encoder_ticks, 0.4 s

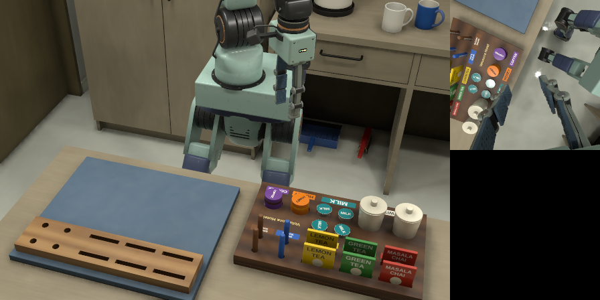R joints -36 -8 0 123 0 64 86, 289 185 255, 0 1 -100, -77 -64 0, 54. Torso joints 338. Base. Camera 1372 365 965, -76 -23 -61, -29 96 0
1644,1962,2044,3447,2052,2782,3022,54,338,0,0,2048

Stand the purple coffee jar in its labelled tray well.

done
